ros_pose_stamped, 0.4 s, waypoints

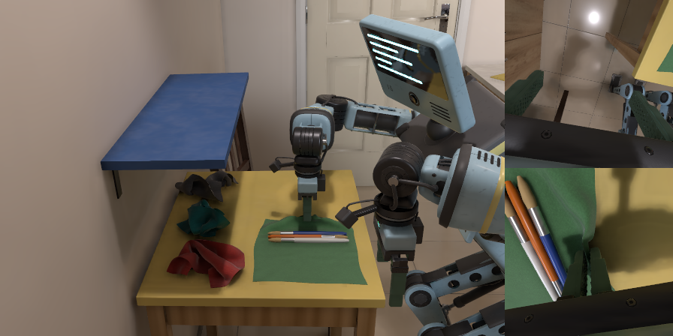R 517 44 34, 1 2 -100, -4 -100 -2, 7. L 391 453 159, 0 0 -100, 0 -100 0, 110. Base. Camera 561 1156 715, 8 -90 -44, -100 -6 -5
right_pose: {position: {x: 0.5170, y: 0.0438, z: 0.0340}, orientation: {x: -1.000, y: 0.019, z: -0.003, w: 0.012}}
right_gripper: {position: 0.0066}
left_pose: {position: {x: 0.3907, y: 0.4533, z: 0.1591}, orientation: {x: 1.000, y: 0.000, z: 0.000, w: 0.001}}
left_gripper: {position: 0.1100}
base: {forward: 0.0000, left: 0.0000, turn_left: 0.000}

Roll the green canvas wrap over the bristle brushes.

right_pose: {position: {x: 0.5175, y: 0.0339, z: 0.0187}, orientation: {x: -1.000, y: 0.019, z: -0.002, w: 0.012}}
right_gripper: {position: 0.0053}
base: {forward: -0.0001, left: -0.0002, turn_left: 0.000}
